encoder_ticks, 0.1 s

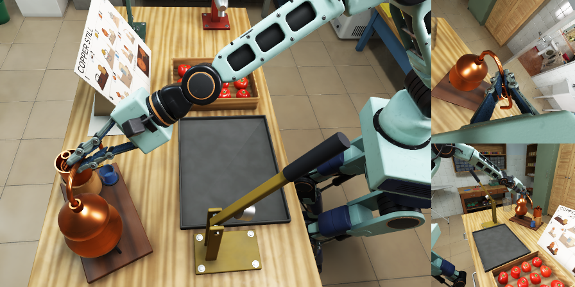R joints -15 38 11 86 35 -2 77, 754 327 1102, 76 39 -52, 63 -23 74, 8. Torso joints 374. Base. Camera 479 588 1597, 5 -58 -81, -98 -17 6
1873,2478,2177,3031,2452,2020,2922,8,374,0,0,2048

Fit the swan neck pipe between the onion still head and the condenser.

1923,2488,2227,3000,2417,2065,2893,0,374,0,0,2048
